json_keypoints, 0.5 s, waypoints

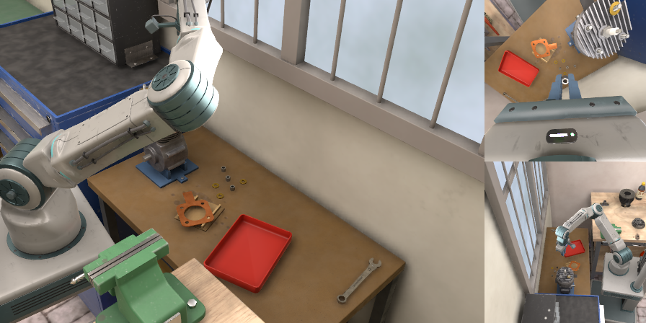R 484 89 334, -1 1 -100, 35 94 0, 12. Base. Camera -38 -881 943, 45 65 -61, 83 -56 2
{"arm": {"points": [484.9, 87.8, 454.3, 478.1, 74.0, 334.2, 489.2, 103.6, 334.3]}, "base": [0.0, 0.0, 0.000]}

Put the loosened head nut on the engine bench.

{"arm": {"points": [525.6, 5.7, 393.6, 518.5, -0.3, 273.5, 532.0, 14.5, 273.6]}}
